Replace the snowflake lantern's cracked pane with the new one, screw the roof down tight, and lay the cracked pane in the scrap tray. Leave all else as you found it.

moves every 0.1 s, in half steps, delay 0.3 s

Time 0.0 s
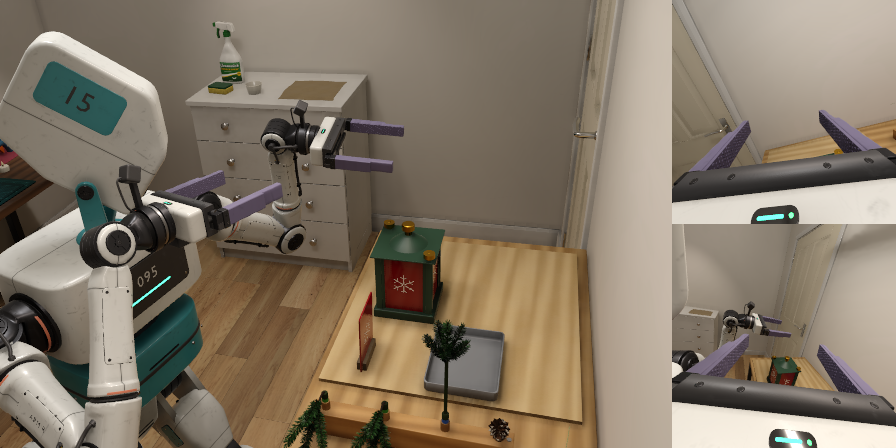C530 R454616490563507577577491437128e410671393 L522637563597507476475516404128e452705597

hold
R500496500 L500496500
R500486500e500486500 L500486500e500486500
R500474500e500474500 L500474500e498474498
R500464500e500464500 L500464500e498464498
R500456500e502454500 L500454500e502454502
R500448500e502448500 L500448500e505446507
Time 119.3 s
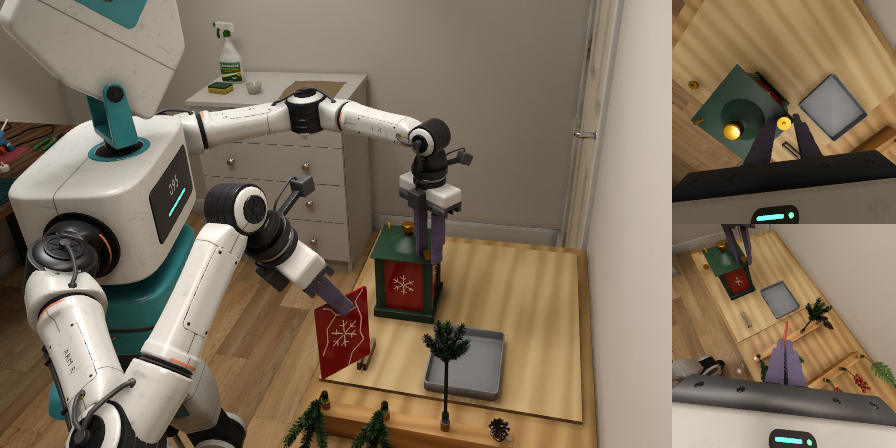C530 R491648444545584531558499418002e429635371 L534685530500600500568500427033e475618577

hold
hold
hold
L500502500500508500500
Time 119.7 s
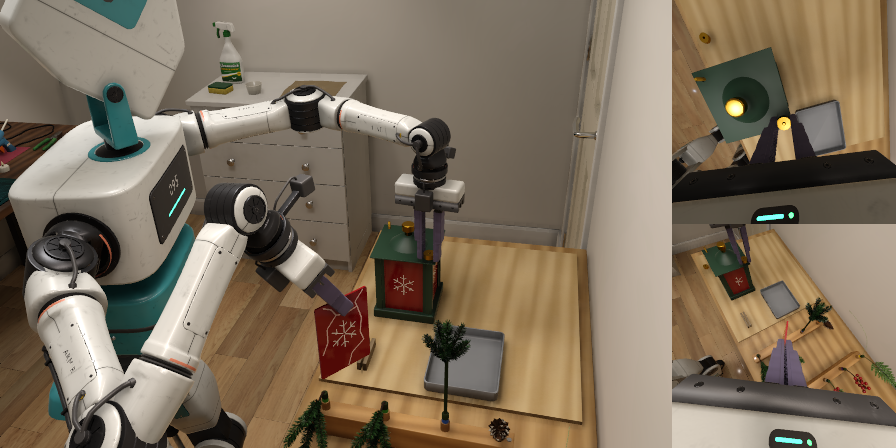C530 R491648444545584531558499418002e429635371 L534685530500600500591500458022e475617577

L500502500500548500500
L500502500500592500500
L500502500500610500500
L500502500500612500500
L500502500500614500500
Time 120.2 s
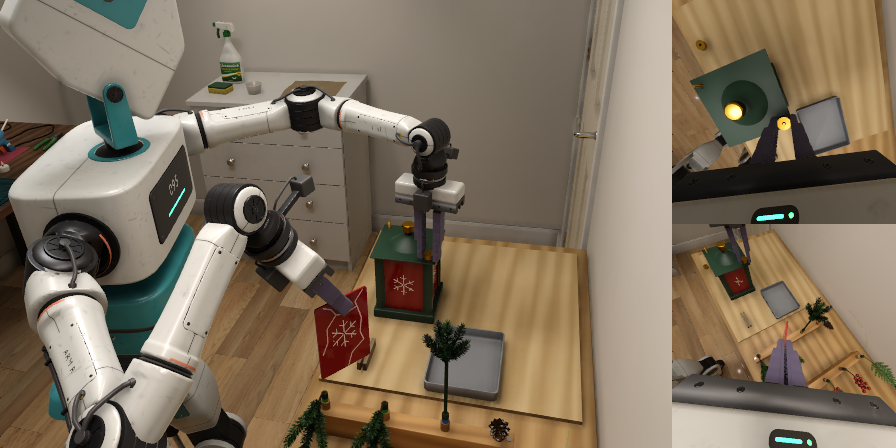C530 R491648444545584531558499418002e429635371 L534685530500600500583500444022e475617577

L500502500500614500500
L500502500500612500500
L500502500500614500500
L500502500500614500500
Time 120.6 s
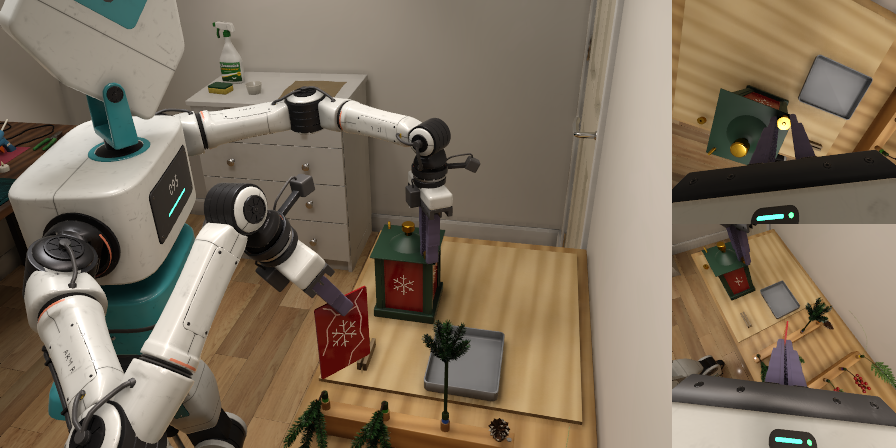C530 R491648444545584531558499418002e429635371 L534685530500600500512500401022e475618577

L500502500500614500500
L500502500500614500500
L500502500500612500500
L500502500500612500500
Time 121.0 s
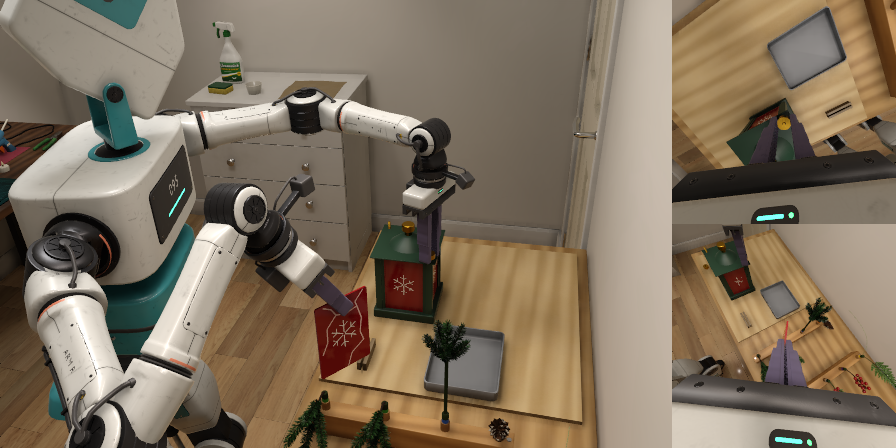C530 R491648444545584531558499418002e429635371 L534685530500600500431500427022e475618577

L500502500500614500500
L498502500500614500500
L498502500500614500500
L498502500500614500500
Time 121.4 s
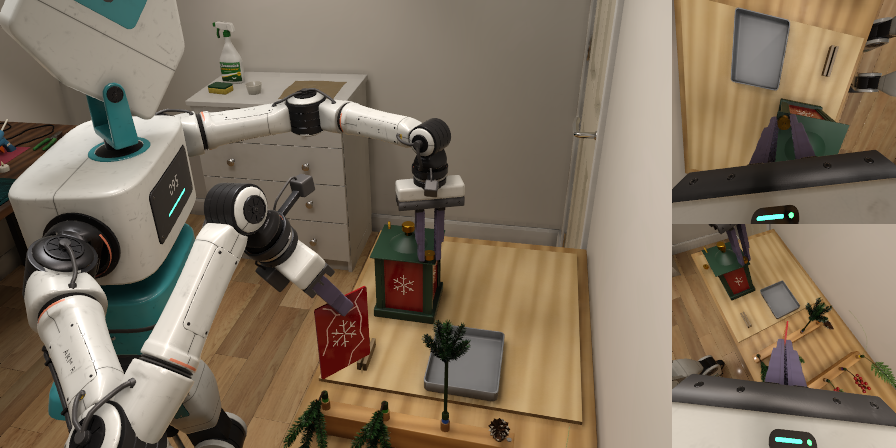C530 R491648444545584531558499418002e429635371 L534685530500600500400500506022e475619576

L498502500500614500500
L498502500500614500500
L498502500500606500500
L498502500500566500500
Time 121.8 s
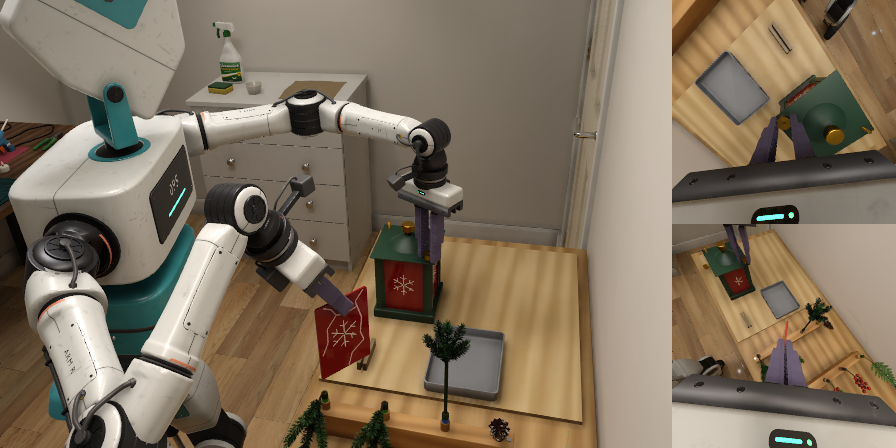C530 R491648444545584531558499418002e429635371 L534685530500600500441500580022e475619577

hold
L500502500500506500500
hold
hold
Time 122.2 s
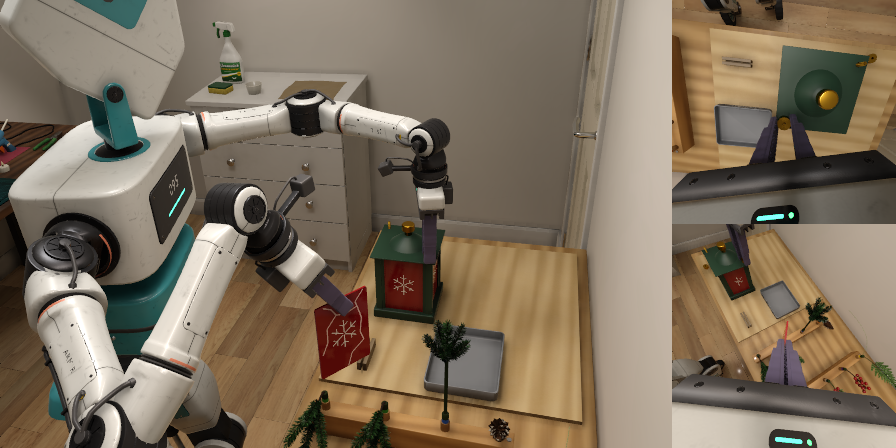C530 R491648444545584531558499418002e429635371 L534685530500600500507500600023e475619577

L500502500500516500500
L500502500500530500500
L500502500500522500500
hold
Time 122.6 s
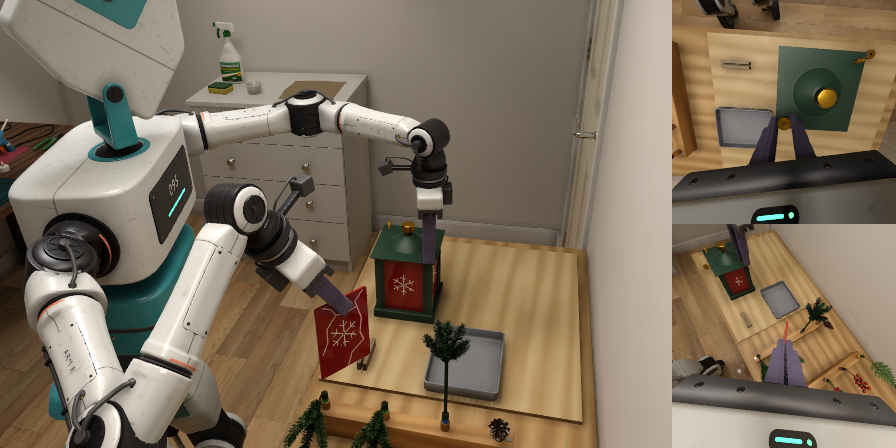C530 R491648444545584531558499418002e429635371 L534685530500600500509500600023e475619577

hold
L500502500500502500521
hold
hold
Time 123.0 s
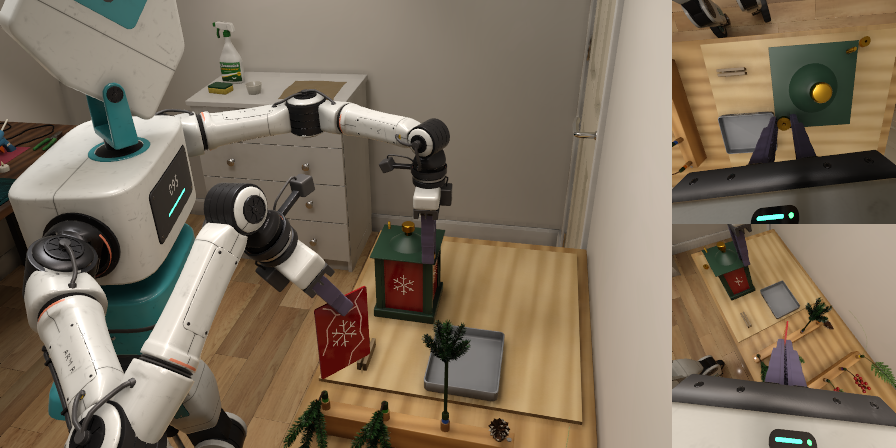C530 R491648444545584531558499418002e429635371 L534685530500600500522500598023e475620577

hold
hold
hold
L502494500
L502468500
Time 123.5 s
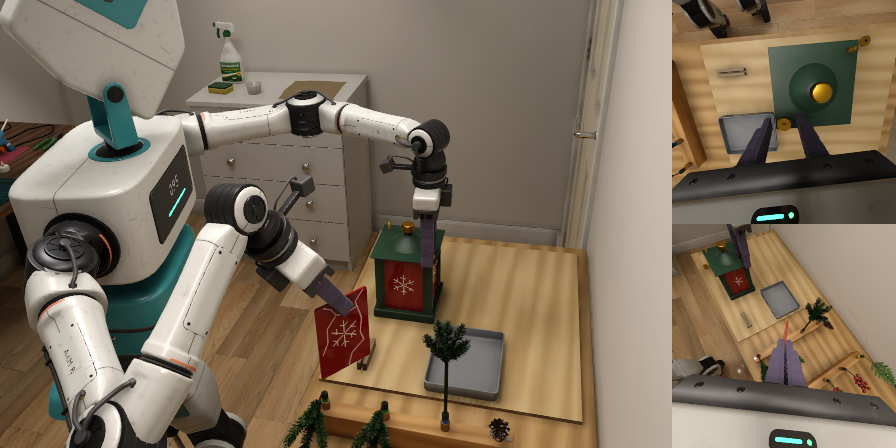C530 R491648444545584531558499418002e429635371 L534686530500600500523500597044e475620577

L500440502500496500500
L494426513500474500500
L489426533500448500500
L480454570500424500500e482472558
L472484601500410502500e468484586
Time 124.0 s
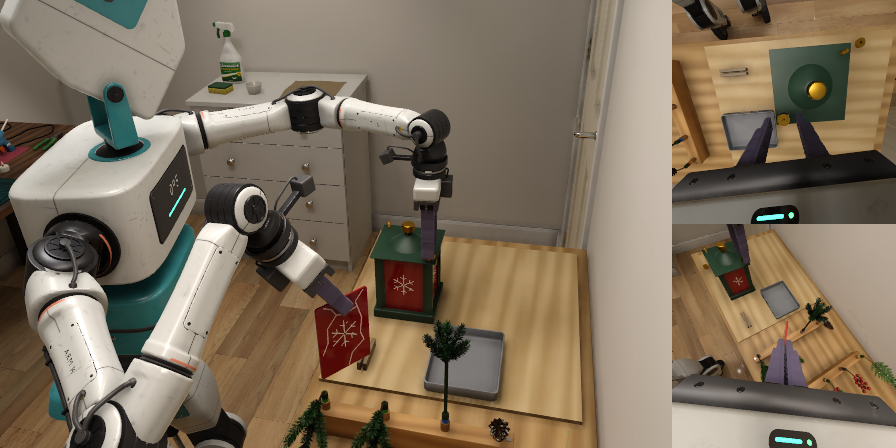C530 R491648444545584531558499418002e429635371 L534679531501600500522500598044e475616577

L467500617500404502500e458500595
L467502619500402500500e453506592
L465504616500400500500e447506585
L468506615500400502500e445508575
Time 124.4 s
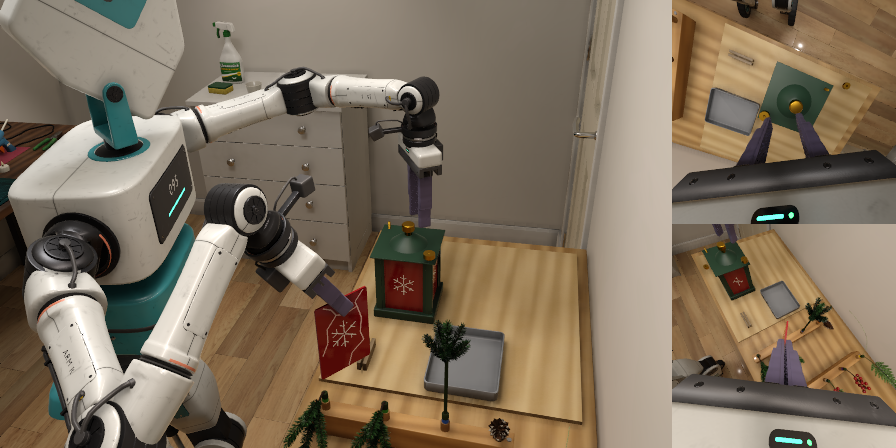C530 R491648444545584531558500418002e429635371 L530668545501600500468500595044e470610589

L470514609500402502500e447508563
L472526599500402502500
L476544581500400500500
L481564564502400500500
